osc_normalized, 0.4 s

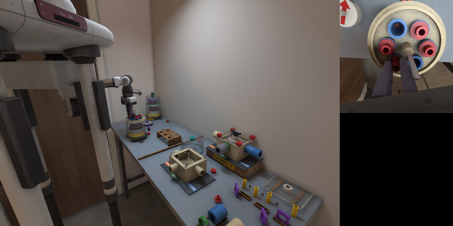R 570 -84 174, 0 0 -100, -55 -84 0, 14. Base. Camera -359 -486 491, 94 13 -31, 13 -99 -2

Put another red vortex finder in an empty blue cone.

[0.000, 0.000, -0.007, 0.000, 0.000, 0.000, 0.47, 0.000, 0.000, 0.000]
